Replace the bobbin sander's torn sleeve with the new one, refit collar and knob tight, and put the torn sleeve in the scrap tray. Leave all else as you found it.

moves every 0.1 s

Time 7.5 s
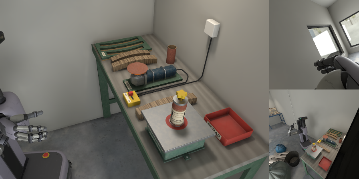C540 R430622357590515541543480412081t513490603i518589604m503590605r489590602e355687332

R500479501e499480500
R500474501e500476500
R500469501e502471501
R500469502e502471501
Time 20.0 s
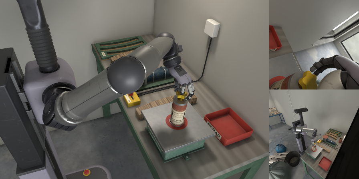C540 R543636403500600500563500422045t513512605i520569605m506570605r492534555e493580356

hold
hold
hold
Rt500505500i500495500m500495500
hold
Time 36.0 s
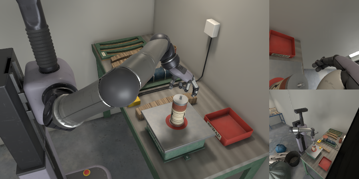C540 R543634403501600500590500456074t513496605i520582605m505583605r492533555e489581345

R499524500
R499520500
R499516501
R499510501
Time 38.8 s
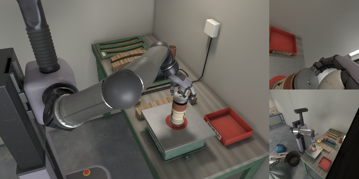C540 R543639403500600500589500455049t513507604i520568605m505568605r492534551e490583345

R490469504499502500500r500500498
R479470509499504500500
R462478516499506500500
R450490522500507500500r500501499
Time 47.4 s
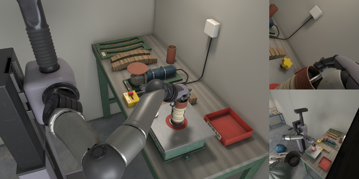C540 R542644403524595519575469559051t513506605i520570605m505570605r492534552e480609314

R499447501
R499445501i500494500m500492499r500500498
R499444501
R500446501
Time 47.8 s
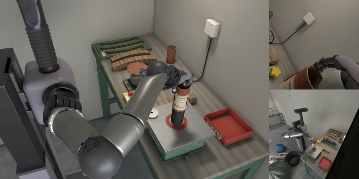C540 R542627403524595519575469559051t513506605i520569605m505570605r492534550e479603315

R504449502500501500500t500514499m500493499r500501498
R514454503500503500500
R531464505500505500500
R548475506500507501500
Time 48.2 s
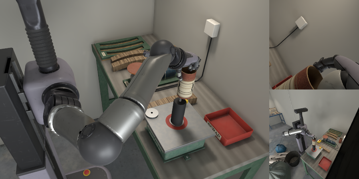C540 R546612403525595519576469557051t513506605i520569605m505570605r492534548e480596320

R561486507499507501500r500501499
R569493508499508500500
R571498508499508500500
R572501508500508500500
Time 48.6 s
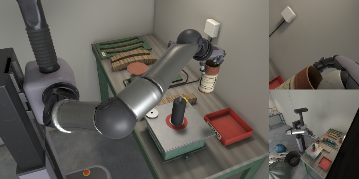C540 R567608405525596516581471550051t513506605i520569605m505570605r492535547e489590333

R571505508500508500500
R569514507499508500500
R562528507499509500500
R552543506499509500500
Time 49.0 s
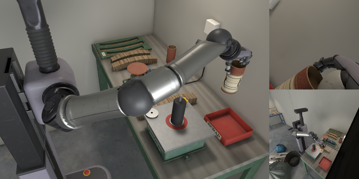C540 R590612407525596513586472543051t513506605i520569605m505570605r492535547e500592350

R539556504499510500500
R527564502499509500500
R516569501499509500500
R508569501499508501500
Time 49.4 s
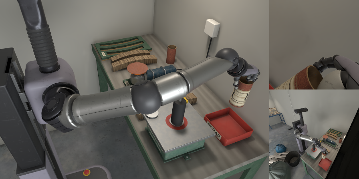C540 R602631408525596510590473534051t513506605i520569605m505570605r492535547e506600357

R502567502499507501500
R500560502500506501500
R499551501500504500500
R498540501
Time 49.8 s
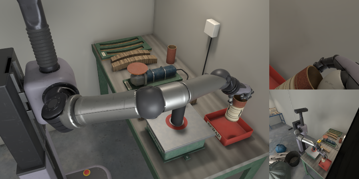C540 R603652408524597507593474527051t513506605i520569605m505570605r492535547e508606358

R498528500
R498518501500501500500
hold
hold
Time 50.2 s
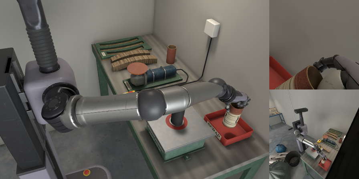C540 R603661408525597507593474526051t513506605i520569605m505570605r492535547e508608359

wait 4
R499498500
hold
hold
hold
R497505500500500499500
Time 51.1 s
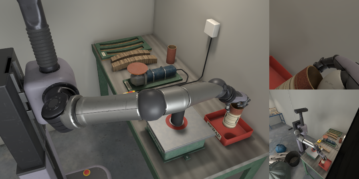C540 R603661408525597507593474526051t513506605i520569605m505570605r492535547e508608359

R496512500
R496523500501500498500
R496531500502499497500e502506502
R496533500
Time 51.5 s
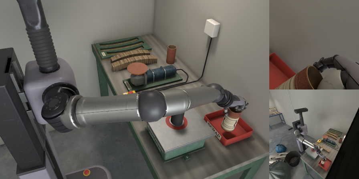C540 R602667408526596508593472526051t513506605i520569605m505570605r492535547e509609359

R497530500
R497523501
R498516501
hold
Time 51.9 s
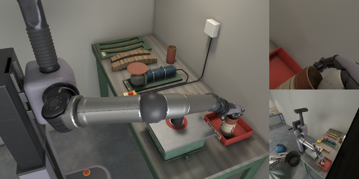C540 R602676408527596509592471526051t513506605i520569605m505570605r492535547e510612360

hold
hold
R499499500
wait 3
Rt499511500i499496500m501495500r500501500
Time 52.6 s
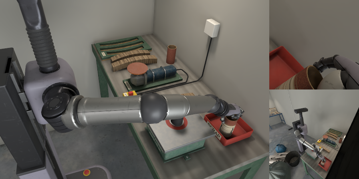C540 R602677408527596509592471526051t513506605i520569605m505570605r492535547e510613360

R499498501t500504500i500499500m500498500r500501500
Rt500499500i500501500m500501500r500499500
Rt501498500i500502500m499502500r500499500
Rt500497500i500503500m500503500
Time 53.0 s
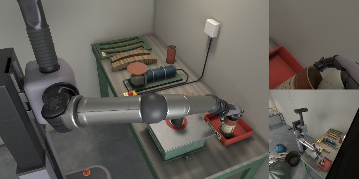C540 R602677408527596509592471526055t513504605i520571605m505572605r492535547e510613360

Rt500496500i500504500m500504500
Rt500489500i500513500m500512500r500499504
Rm500513500r500499506
Rt500493499r500499506
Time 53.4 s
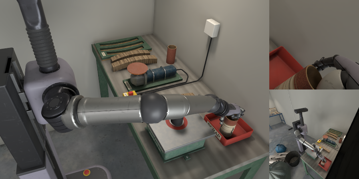C540 R602677408527596509592471526075t513494605i520582606m505582606r492534550e510613360

Ri500504499r500500505
Rr500500503
Ri500502500
R499496501r500500501
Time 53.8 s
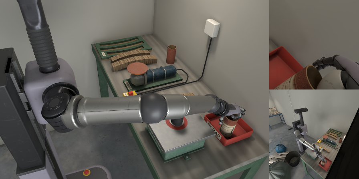C540 R602677408527596509592471526081t513492604i520587605m505586605r492534555e510613360

R498489501
R498481501
R498471500
R498462500500501500500
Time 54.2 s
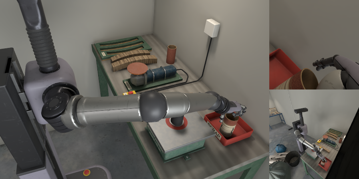C540 R602672408528596509592471526081t513492604i520587605m505586605r492534555e509610359

R497452496500504499500
R493445491500507498500
R487444479500509498500
R480448466500510497500
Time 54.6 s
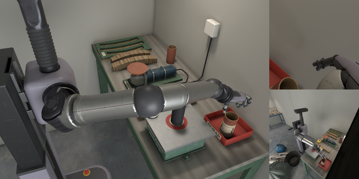C540 R600656405530595507593470521081t513492604i520587605m505586605r492534555e506601356

R474458454500511497500
R470468447500510497500e470480450
R469478446500509498500e470490449
R471485449500508499500e471497452
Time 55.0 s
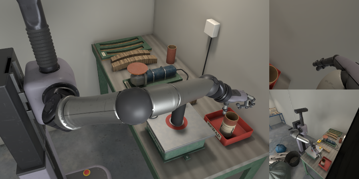C540 R592644389533594504594466510081t513492604i520587605m505586605r492534555e496593340

R475490456499507499500e474501459
R479493464499506499500
R485495475
R489497483500503500500
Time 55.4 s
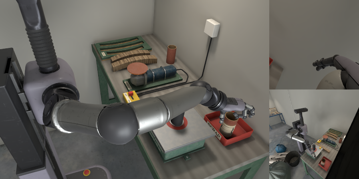C540 R584641375535594501594465503081t513492604i520587605m505586605r492534555e488594329

hold
R497498496500501500500
hold
hold
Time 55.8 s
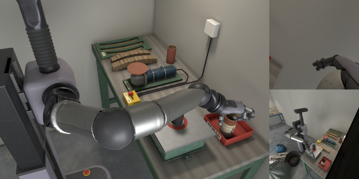C540 R583641373535594501594465502081t513492604i520587605m505586605r492534555e487594326

hold
hold
B501502506
B502506516
B503511529
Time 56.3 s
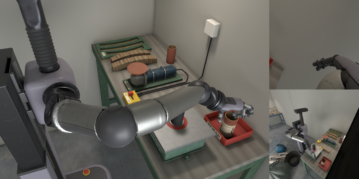C540 R584641379535594502594465504081t513492604i520587605m505586605r492534555e488594329

B504515540
B506518551
R499500502 B507521560
B507524569
